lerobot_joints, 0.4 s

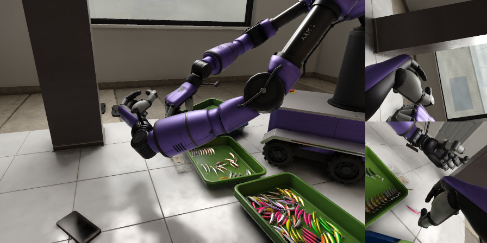R joints 82 -3 -93 59 49 -36 15, 788 244 89, 0 -1 -100, 52 86 -1, 14, tips 30 53 195, 30 111 198, 10 76 130, -17 70 115, -37 68 104. L joints 48 23 -6 43 141 -71 -7, 898 404 309, 9 -90 43, -98 0 21, 15, tips 30 -53 196, 30 -112 198, 11 -76 130, -17 -70 115, -37 -68 104. Torso joints 16. Camera 237 1314 625, 41 -83 -39, -89 -45 2
{"right_j1.pos": 82.1, "right_j2.pos": -3.4, "right_j3.pos": -92.9, "right_j4.pos": 59.1, "right_j5.pos": 48.6, "right_j6.pos": -36.3, "right_j7.pos": 15.5, "right_grip.pos": 8, "right_thumb_x.pos": 29.5, "right_thumb_y.pos": 53.0, "right_thumb_z.pos": 195.5, "right_index_x.pos": 30.2, "right_index_y.pos": 111.1, "right_index_z.pos": 198.0, "right_middle_x.pos": 10.4, "right_middle_y.pos": 75.7, "right_middle_z.pos": 130.1, "right_ring_x.pos": -16.9, "right_ring_y.pos": 70.0, "right_ring_z.pos": 115.4, "right_little_x.pos": -37.1, "right_little_y.pos": 68.3, "right_little_z.pos": 104.5, "left_j1.pos": 47.6, "left_j2.pos": 23.1, "left_j3.pos": -5.9, "left_j4.pos": 43.1, "left_j5.pos": 141.1, "left_j6.pos": -71.1, "left_j7.pos": -7.2, "left_grip.pos": 9, "left_thumb_x.pos": 29.5, "left_thumb_y.pos": -53.1, "left_thumb_z.pos": 195.8, "left_index_x.pos": 30.1, "left_index_y.pos": -112.0, "left_index_z.pos": 198.4, "left_middle_x.pos": 11.0, "left_middle_y.pos": -76.2, "left_middle_z.pos": 130.0, "left_ring_x.pos": -17.5, "left_ring_y.pos": -70.5, "left_ring_z.pos": 115.4, "left_little_x.pos": -37.2, "left_little_y.pos": -68.1, "left_little_z.pos": 103.8, "t1.pos": 15.8}

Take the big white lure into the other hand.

{"right_j1.pos": 78.8, "right_j2.pos": -5.8, "right_j3.pos": -94.6, "right_j4.pos": 53.1, "right_j5.pos": 48.2, "right_j6.pos": -31.1, "right_j7.pos": 13.5, "right_grip.pos": 9, "right_thumb_x.pos": 29.0, "right_thumb_y.pos": 52.6, "right_thumb_z.pos": 196.1, "right_index_x.pos": 30.2, "right_index_y.pos": 111.1, "right_index_z.pos": 197.9, "right_middle_x.pos": 10.3, "right_middle_y.pos": 75.8, "right_middle_z.pos": 130.2, "right_ring_x.pos": -17.0, "right_ring_y.pos": 70.0, "right_ring_z.pos": 115.3, "right_little_x.pos": -36.4, "right_little_y.pos": 68.2, "right_little_z.pos": 104.4, "left_j1.pos": 47.6, "left_j2.pos": 23.1, "left_j3.pos": -5.9, "left_j4.pos": 43.1, "left_j5.pos": 141.1, "left_j6.pos": -71.2, "left_j7.pos": -7.2, "left_grip.pos": 9, "left_thumb_x.pos": 29.6, "left_thumb_y.pos": -53.2, "left_thumb_z.pos": 195.8, "left_index_x.pos": 30.1, "left_index_y.pos": -111.9, "left_index_z.pos": 198.3, "left_middle_x.pos": 10.9, "left_middle_y.pos": -76.5, "left_middle_z.pos": 130.5, "left_ring_x.pos": -17.5, "left_ring_y.pos": -70.6, "left_ring_z.pos": 115.4, "left_little_x.pos": -36.9, "left_little_y.pos": -68.6, "left_little_z.pos": 103.5, "t1.pos": 15.7}
